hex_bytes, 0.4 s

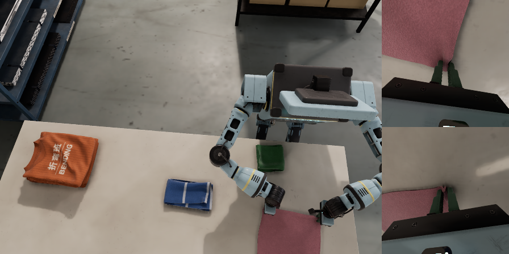R 345 1583 336, -1 100 -7, 20 7 98, 12. L 604 1583 283, -3 100 -7, 20 7 98, 14. Base. Camera 2418, -2 89 46, 100 3 0

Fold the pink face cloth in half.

8018008007FF7ED807F198047FD7F68117ED804F63800800800
